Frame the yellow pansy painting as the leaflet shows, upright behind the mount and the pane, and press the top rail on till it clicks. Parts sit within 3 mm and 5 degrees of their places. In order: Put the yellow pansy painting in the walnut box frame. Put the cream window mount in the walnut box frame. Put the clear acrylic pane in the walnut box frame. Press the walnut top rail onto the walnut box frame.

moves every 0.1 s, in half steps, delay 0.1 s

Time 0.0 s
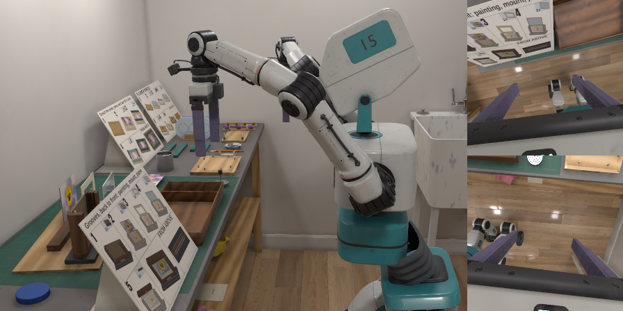C517 R549616745500600500523500597128e556563672 L480598585500600500523500597128e536558542

hold
R500496500 L500496500
R500486500e500486500 L500486500e500486500
R500472500e500470500 L500472500e500470498
R500460500e500460500 L500460500e500460500
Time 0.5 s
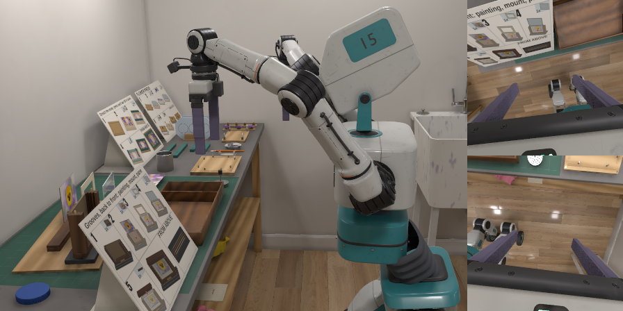C517 R549612745500600500523500597128e556559672 L480595585500600500523500597128e536555542

R500452500e500458502 L500452500e499458504
R500450500e502458501 L500450500e499458504
R500456500e500458502 L500456500e500460502
R500460500e500460500 L500460500e500460500
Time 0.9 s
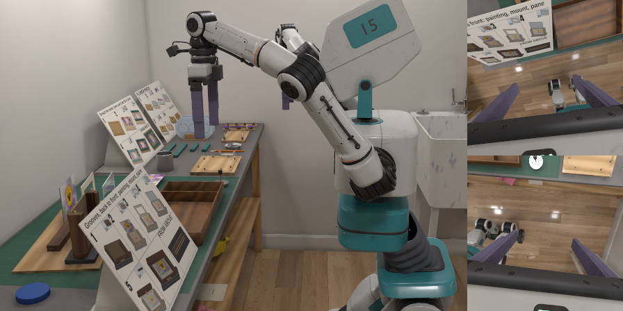C517 R549602745500600500523500597128e556550672 L480584585500600500523500597128e536546543

R500460500e500460500 L500460500e500460500
R500460500e500460500 L500460500e500460500
R500460500e500460500 L500462500e500460500
R500460500e500460500 L500460500e500460500
